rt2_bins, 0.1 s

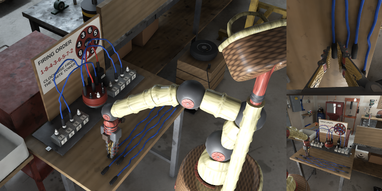R 541 7 23, 3 7 -100, -96 28 -1, 17. Base. Camera 52 937 1440, 23 -67 -70, -95 -32 0

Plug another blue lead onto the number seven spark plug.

0 129 128 132 128 128 129 254 128 128 128
